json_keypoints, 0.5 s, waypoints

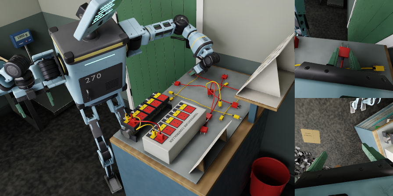R 321 -367 310, 0 0 -100, 0 100 0, 110. L 184 587 25, -69 -13 -71, -19 98 0, 31. Base. Camera 1303 -342 936, -71 36 -60, 52 85 -11
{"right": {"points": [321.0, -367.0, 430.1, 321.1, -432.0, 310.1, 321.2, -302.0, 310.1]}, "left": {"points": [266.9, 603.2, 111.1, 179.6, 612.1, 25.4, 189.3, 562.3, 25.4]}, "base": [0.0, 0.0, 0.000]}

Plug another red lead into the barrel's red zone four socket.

{"right": {"points": [321.0, -367.1, 430.1, 321.1, -432.1, 310.1, 321.1, -302.1, 310.1]}, "left": {"points": [298.0, 619.7, 252.3, 252.6, 630.2, 140.1, 259.9, 593.2, 140.0]}}
